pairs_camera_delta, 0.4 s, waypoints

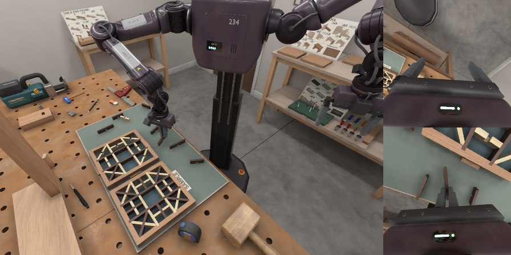R -129 33 922, 2 73 68, -92 -25 30, 7. L 451 -6 597, 2 73 68, 92 25 -29, 110. Base. Camera 702, -2 -73 -68

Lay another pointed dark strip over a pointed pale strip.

R: position x=-32 y=-16 z=-11 rotation rx=+0.0 ry=-2.8 rz=-2.4 grip=-7 | L: position x=+0 y=+0 z=+0 rotation rx=-0.1 ry=+0.0 rz=+0.0 | base forward=+0 left=+0 turn_left=+0.0
